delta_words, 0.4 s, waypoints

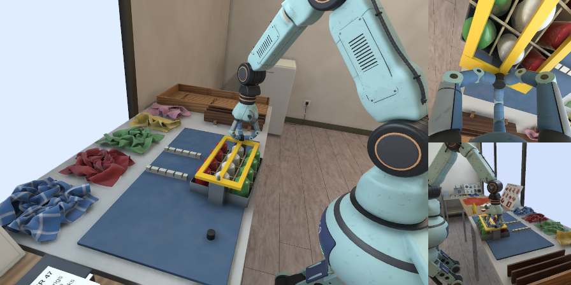R 140 430 850, 0 100 1, -94 -1 35, 17, tips 0 -16 130, 13 9 130, -16 7 131. Base. Camera 1331, 4 47 88, 100 -8 0

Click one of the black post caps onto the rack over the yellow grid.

R down 14 tipaway 0 close 15t500518488i478486480m525488479 B500500500
